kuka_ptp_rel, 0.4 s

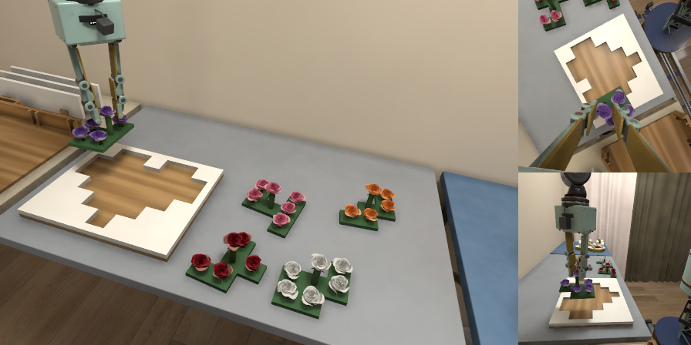R joints 25 49 87 -1 45 142, 821 -370 185, -2 -1 -100, -24 97 0, 38. Torso joints 193. Base. Camera -2 -369 589, 72 -36 -59, -40 -91 8

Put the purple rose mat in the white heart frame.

PTP_REL {A1 -0.61, A2 2.57, A3 -0.24, A4 -0.17, A5 -2.37, A6 2.77}
GRIP(35.3)
